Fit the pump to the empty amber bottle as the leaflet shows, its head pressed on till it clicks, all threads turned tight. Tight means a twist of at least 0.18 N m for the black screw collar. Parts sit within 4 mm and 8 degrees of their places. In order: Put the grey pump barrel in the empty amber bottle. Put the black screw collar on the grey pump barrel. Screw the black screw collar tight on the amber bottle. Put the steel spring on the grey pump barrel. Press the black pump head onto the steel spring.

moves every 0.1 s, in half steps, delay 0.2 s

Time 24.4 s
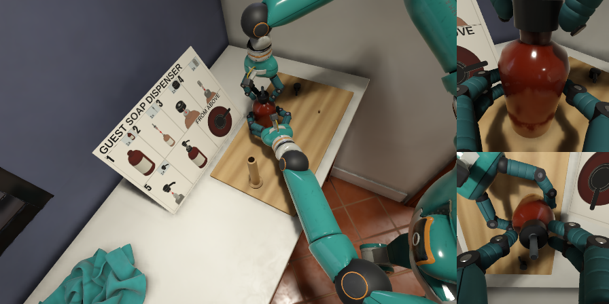C558 R500650387500600500401500515038t500472646i512527646m488527646e573576395 L500670387475524594597501526066t500542645i512459646m488458647e535645261

R500500500500392500500
R500500502500392498500
R500502502502394498500
R500500500502394500500
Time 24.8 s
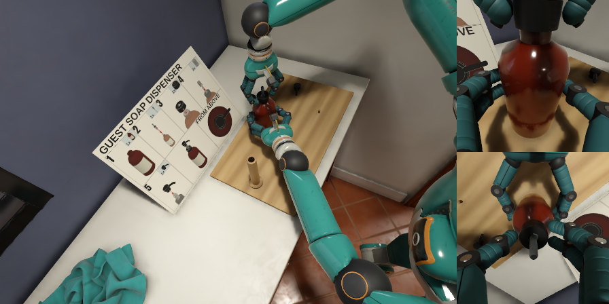C558 R500650387500600500415500447038t500472646i512527646m488527646e573577396 L500670387475524594597501526066t500542645i512459646m488458647e535645261

R500500500500392500500
R500500502500392500500
R498500502500394500500
R498500500500394500500e499512506
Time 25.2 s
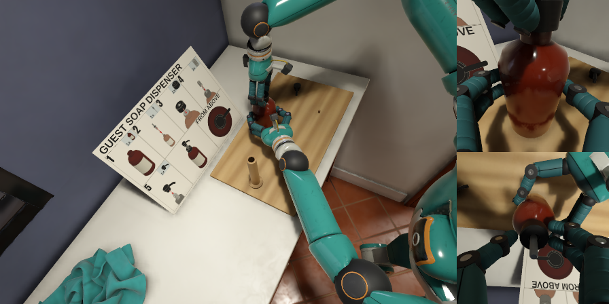C558 R500650388500600500480500402038t500472646i512527646m488527646e573578397 L500670387475524594597501526066t500542645i512459646m488458647e535645261

R500500498500392500500
R500500500502392500500
R498500498502392500500
R500502498500396500500
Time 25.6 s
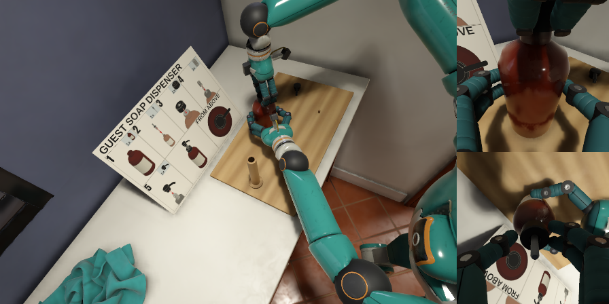C558 R499650388500600500565500424038t500472646i512527646m488527646e573580398 L500670387475524594597501526066t500542645i512459646m488458647e535645261

R500500500500408500500
R500500500500426500500
R500500500500458500500
R500500500500486500500
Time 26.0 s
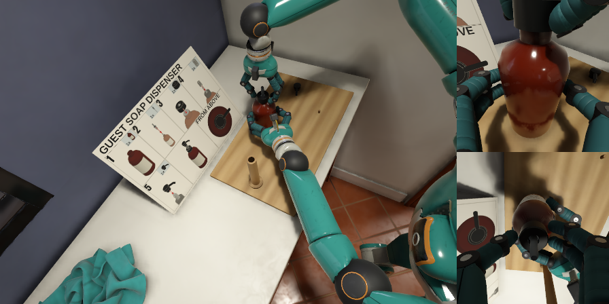C558 R499650387500600500598500483038t500472646i512527646m488527646e573581398 L500670387475524594597501526066t500542645i512459646m488458647e535645261

hold
hold
Rt500505500i500495500m500496500
R500498498
R500498498500504500500t500506500m500496500
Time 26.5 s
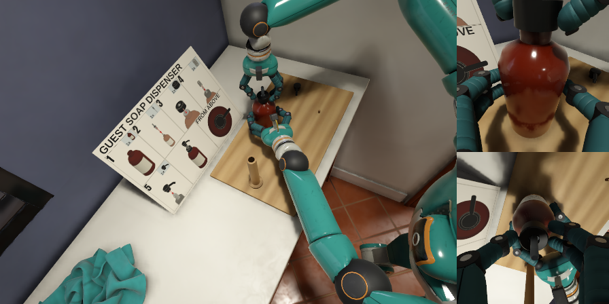C558 R499650387500600500599500489038t500472646i512527646m488527646e573581398 L500670387475524594597501526066t500542645i512459646m488458647e535645261

R500498500500512500500t500506500i500495500m500496500
R500498500500534500500t500500499i500495500m500496500
R500500500500560500500t500504499i500498500m500498500
R500500500500584500500t500510496i500494498m500494498
